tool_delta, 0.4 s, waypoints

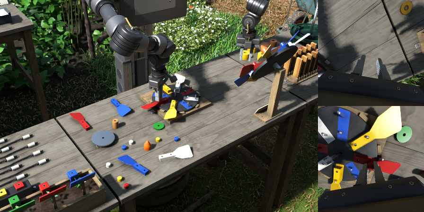R -1 1048 1495, 0 100 0, -43 0 -90, 18. L 440 974 1733, 0 100 0, 98 0 -18, 33. Base. Camera 1119, 0 59 81, 100 0 0

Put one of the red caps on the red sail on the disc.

R499500508500500500482 L500500500500502500499 B500500499
